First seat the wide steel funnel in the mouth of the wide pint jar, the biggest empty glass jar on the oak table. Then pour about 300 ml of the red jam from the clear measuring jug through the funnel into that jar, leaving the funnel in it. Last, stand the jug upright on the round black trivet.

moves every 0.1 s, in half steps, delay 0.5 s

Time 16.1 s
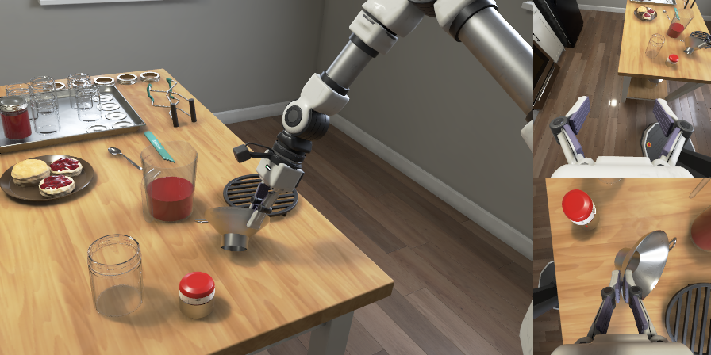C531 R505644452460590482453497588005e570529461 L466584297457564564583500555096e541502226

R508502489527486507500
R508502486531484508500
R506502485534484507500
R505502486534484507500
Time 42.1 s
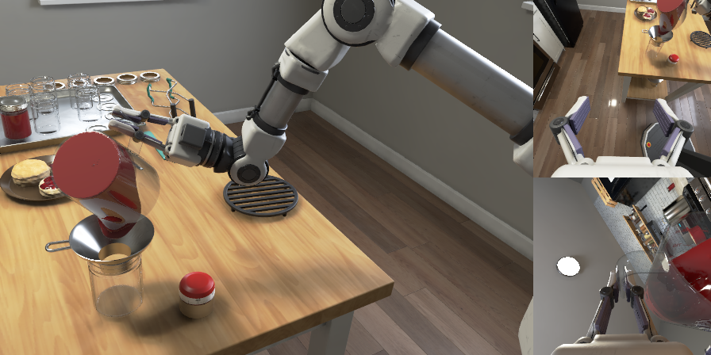C531 R450586433408465485484572432009e538536431 L466584297457564564583500555096e542502226

hold
hold
hold
hold
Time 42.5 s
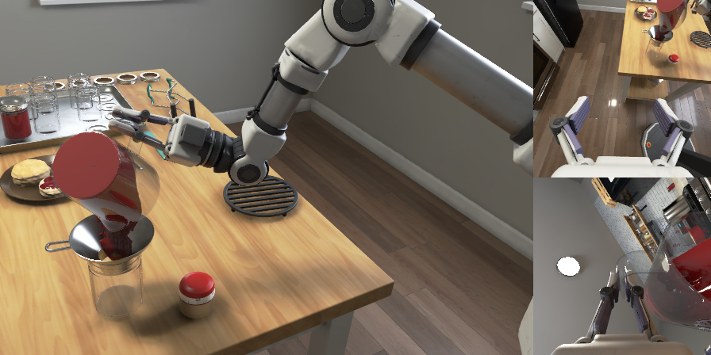C531 R450586433408465485483572432009e538536431 L466584297457564564583500555096e542502226

hold
hold
hold
hold
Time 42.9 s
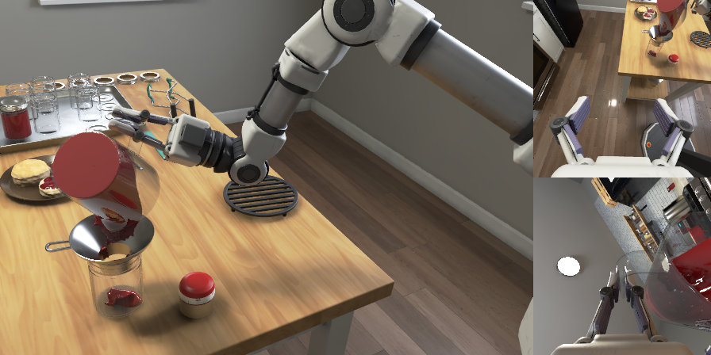C531 R450586433408465485483572432009e538536431 L466584297457564564583500555096e542502226

hold
hold
hold
hold
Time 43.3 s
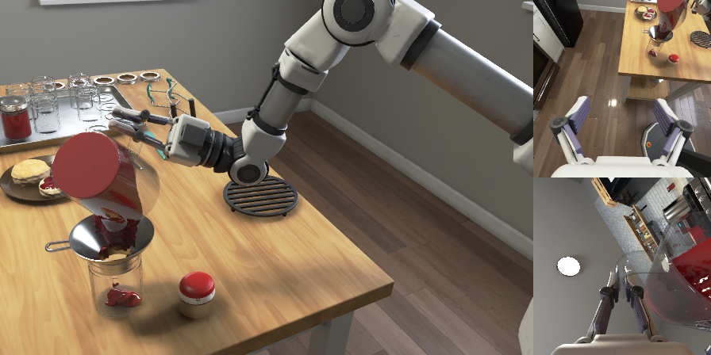C531 R450586433408465485483572432009e538536431 L466584297457564564583500555096e542502226

hold
hold
hold
hold
